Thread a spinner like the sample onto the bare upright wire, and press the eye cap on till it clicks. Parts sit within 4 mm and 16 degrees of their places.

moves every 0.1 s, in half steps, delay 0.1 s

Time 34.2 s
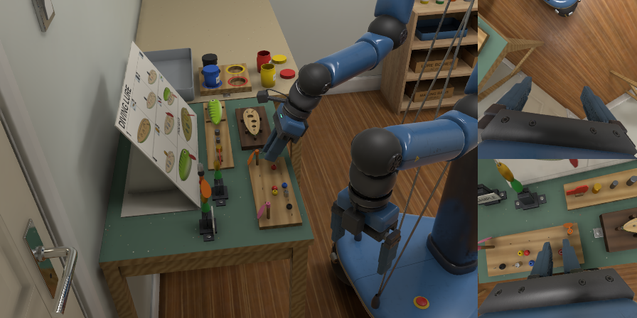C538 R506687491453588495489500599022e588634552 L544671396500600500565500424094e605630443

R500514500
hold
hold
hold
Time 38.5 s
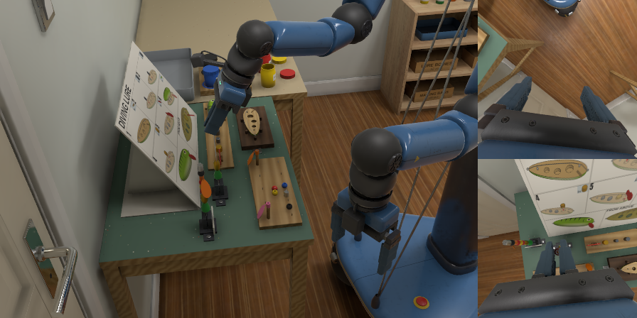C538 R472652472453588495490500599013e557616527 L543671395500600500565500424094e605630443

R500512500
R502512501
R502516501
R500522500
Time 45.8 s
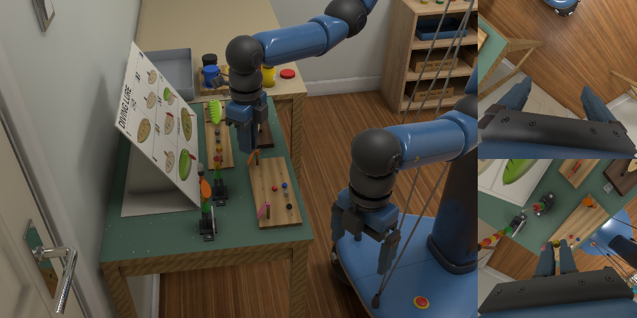C538 R492662468499600500550500587014e552609522 L543671395500600500565500424094e605630443

R469462509500438500500
R459468511500442500500
R449476513500450500500
R452490512500468500500
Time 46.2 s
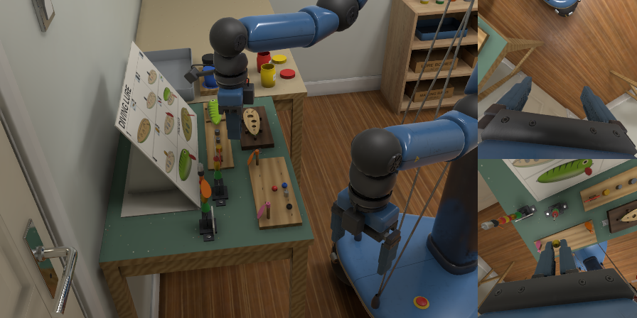C538 R485654470500600500504500600014e546603521 L543671395500600500565500424094e605630443

R464502509
R481504506500496500500
hold
hold
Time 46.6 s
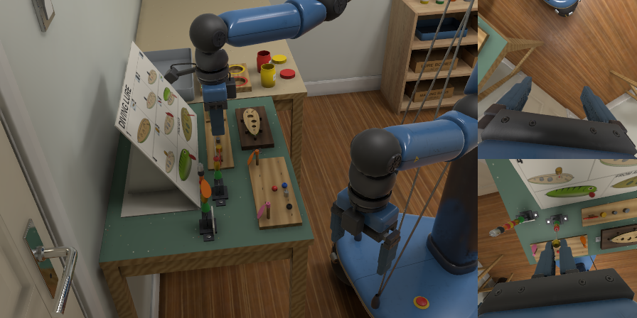C538 R476653472500600500489500599014e540597520 L543671395500600500565500424094e605630443

hold
hold
R500506500
R498512499
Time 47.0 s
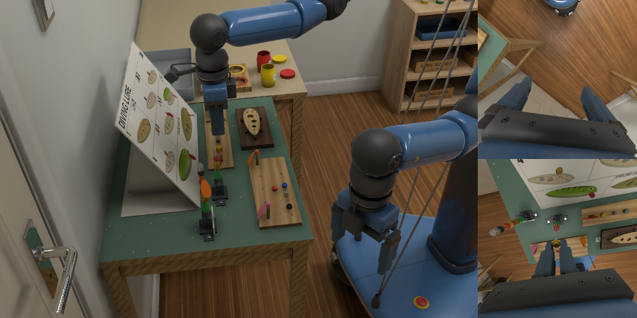C538 R477653472500600500489500599014e540597520 L544671395500600500565500424094e605630443

R500512500
R500512500
R500518500
R500524500
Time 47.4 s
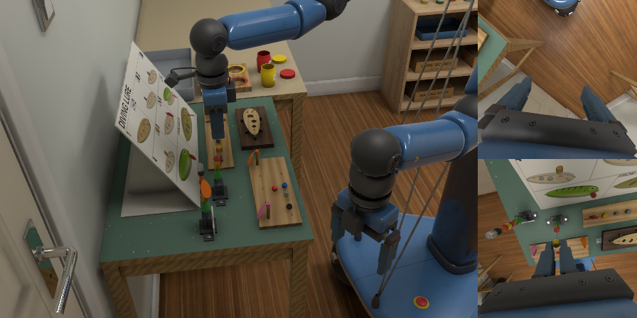C538 R476656472500600500489500599014e540597520 L543671395500600500565500424094e605630443

R500534500
R500542500
R500544500
R500540500
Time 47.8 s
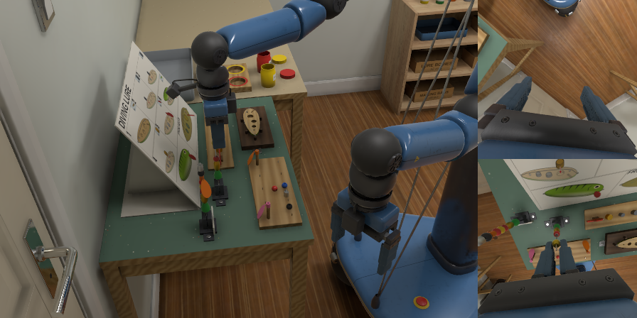C538 R476663472500600500489500599014e540596520 L543671395500600500565500424094e605630443

R500528500
R502514501499502502510
R502506501
hold
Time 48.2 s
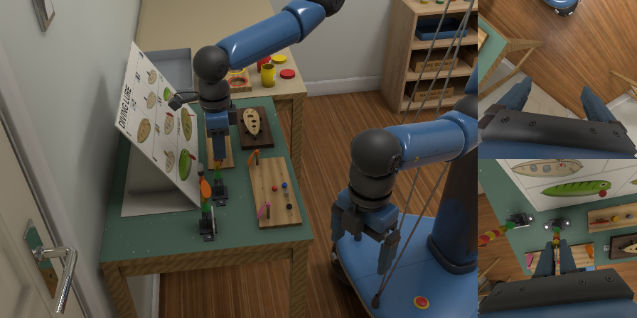C538 R476670472500600500490500599014e539595519 L543671395500600500565500424094e605630443

hold
hold
hold
R517498502
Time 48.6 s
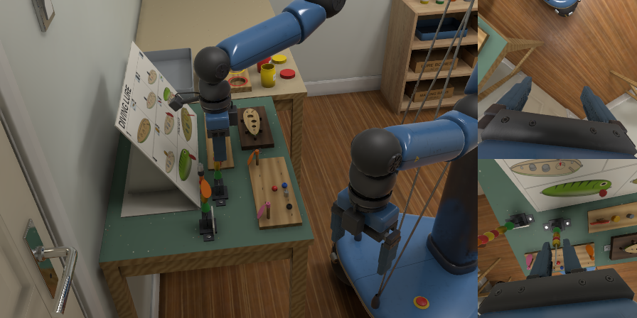C538 R476670472500600500490500600024e539595519 L543671395500600500565500424094e605630443

R538496504
R563500504500510496500
R578506505501524489500
R565516504500538482500
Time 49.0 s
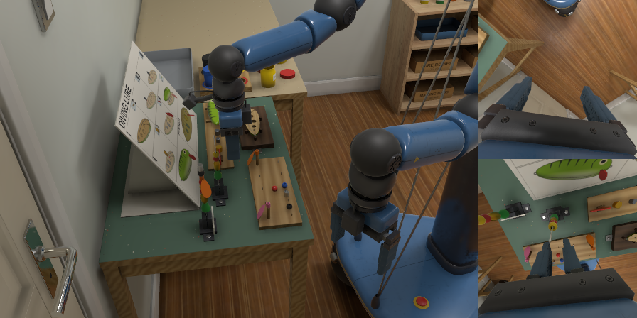C538 R487670473502600499496501600024e546605522 L543671395500600500565500424094e605630443

R546522498498550477497
R534526495496556476500
R533526492494556477500
R533524492489556477500
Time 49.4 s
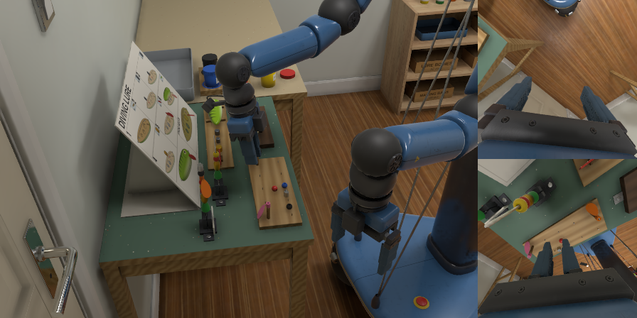C538 R497675472517598494534500594021e549609525 L543671395500600500565500424094e605630443

R533522492486556479500
R534524490485554481500
R532524489484554483500
R528524489481556484497
